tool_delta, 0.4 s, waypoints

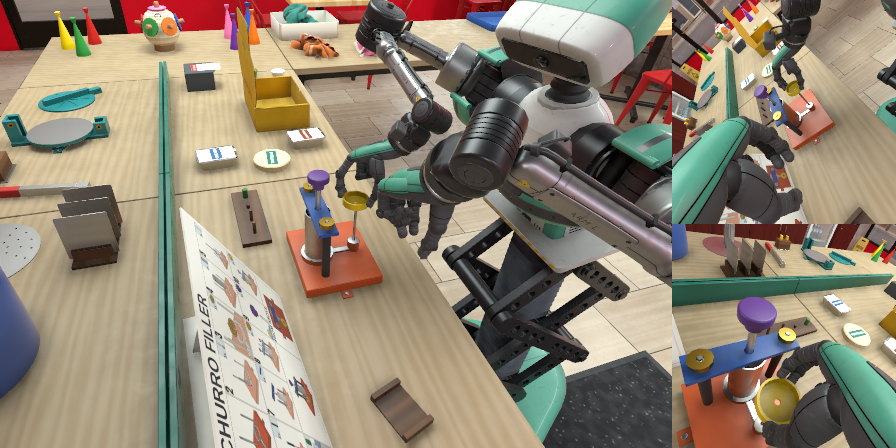R 63 522 755, -17 95 -26, -84 0 54, 50, tips 15 15 124, 24 80 125, 7 80 125, -10 43 56, -22 42 50. L 121 375 448, 0 100 -1, 33 -1 -94, 30, tips 15 -24 125, 24 -69 125, 7 -69 125, -10 -40 66, -21 -39 60. Base. Camera 690, 2 62 78, 100 -4 0

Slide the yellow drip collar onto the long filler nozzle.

R496499509500496500485t501513498i499492499m500492499r500500500l501499500 L500500500500500500501t500500500i500500500r500500500l500500500 B500500500
